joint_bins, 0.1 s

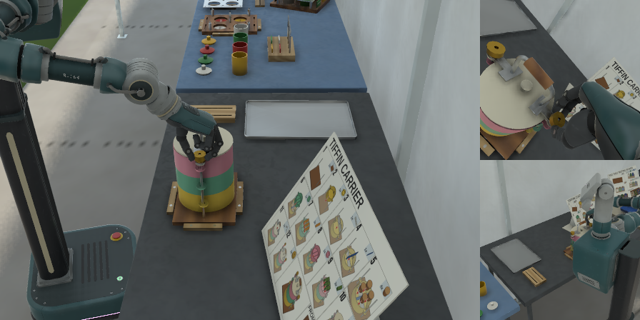R joints 74 109 -90 104 95 -38 -8, 382 -535 197, 0 -3 -100, 100 1 0, 18, tips 13 31 124, 24 63 125, 5 64 125, -10 40 61, -21 40 55. Torso joints 774. Base. Camera 250 -1507 867, 18 80 -58, 97 -23 -1

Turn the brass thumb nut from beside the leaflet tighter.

125 128 130 132 111 128 154 6 128 128 128 128 128 128 128 128 128 128 128 128 128 128 127 128 128 128 128
